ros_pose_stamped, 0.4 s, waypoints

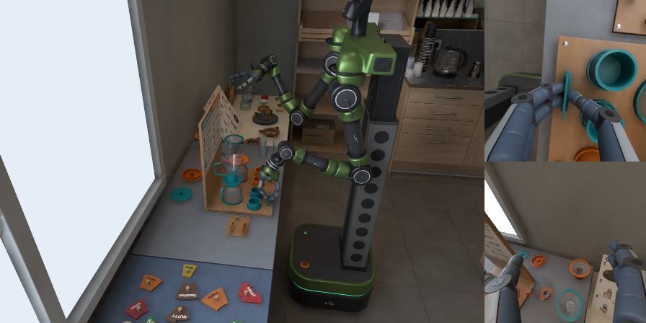R 597 -220 397, 85 40 -34, 42 -91 0, 126, tips 0 -75 146, 12 74 147, -12 74 147. L 356 287 46, -4 22 -98, 100 2 -4, 1, tips 0 10 145, 12 -9 146, -12 -8 147. Base. Camera 248 1663 1075, 14 -84 -52, -99 -16 -1
right_pose: {position: {x: 0.5966, y: -0.2195, z: 0.3970}, orientation: {x: -0.800, y: -0.176, z: -0.560, w: 0.124}}
right_gripper: {position: 0.1261}
right_thumb: {thumb_x: 0.0000, thumb_y: -0.0749, thumb_z: 0.1456}
right_index: {index_x: 0.0115, index_y: 0.0737, index_z: 0.1467}
right_middle: {middle_x: -0.0115, middle_y: 0.0737, middle_z: 0.1467}
left_pose: {position: {x: 0.3562, y: 0.2866, z: 0.0458}, orientation: {x: -0.696, y: -0.710, z: -0.062, w: 0.092}}
left_gripper: {position: 0.0014}
left_thumb: {thumb_x: 0.0000, thumb_y: 0.0100, thumb_z: 0.1452}
left_index: {index_x: 0.0115, index_y: -0.0086, index_z: 0.1458}
left_middle: {middle_x: -0.0115, middle_y: -0.0084, middle_z: 0.1471}
base: {forward: 0.0000, left: 0.0000, turn_left: 0.000}

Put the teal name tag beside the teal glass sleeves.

right_pose: {position: {x: 0.5968, y: -0.2195, z: 0.3970}, orientation: {x: -0.799, y: -0.176, z: -0.561, w: 0.124}}
right_thumb: {thumb_x: 0.0000, thumb_y: -0.0748, thumb_z: 0.1456}
right_index: {index_x: 0.0115, index_y: 0.0736, index_z: 0.1468}
left_pose: {position: {x: 0.3564, y: 0.2865, z: 0.0455}, orientation: {x: -0.696, y: -0.710, z: -0.062, w: 0.092}}
left_gripper: {position: 0.0101}
left_thumb: {thumb_x: 0.0000, thumb_y: 0.0141, thumb_z: 0.1451}
left_index: {index_x: 0.0115, index_y: -0.0126, index_z: 0.1458}
left_middle: {middle_x: -0.0115, middle_y: -0.0134, middle_z: 0.1470}
base: {forward: 0.0001, left: 0.0000, turn_left: 0.000}
